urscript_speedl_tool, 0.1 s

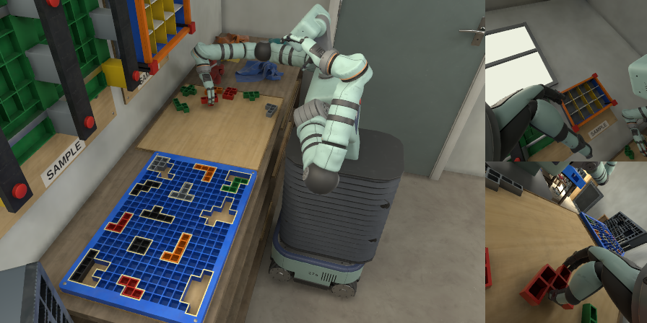R -131 902 1485, 0 100 0, 25 0 -97, 45, tips 13 11 104, 18 69 105, 3 69 105. L 158 480 1041, -49 58 65, 58 77 -25, 81, tips 13 10 103, 18 -89 104, 3 -90 105. Base. Camera 954, 1 65 76, 100 -2 0

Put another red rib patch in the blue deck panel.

speedl(in_tool([-0.021, 0.034, -0.066, -0.03, -0.03, 0.38]), a=5) # right
rq_move(158) # right
set_thumb([0.000, 0.000, 0.000]) # right
set_index([0.000, 0.000, 0.000]) # right
set_middle([0.000, 0.000, 0.000]) # right
speedl(in_tool([0.000, 0.000, 0.000, 0.00, 0.00, 0.00]), a=5) # left
rq_move(0) # left
set_thumb([0.000, 0.000, 0.000]) # left
set_index([0.000, 0.000, 0.000]) # left
set_middle([0.000, 0.000, 0.000]) # left
set_base([0.000, 0.000, 0.00])
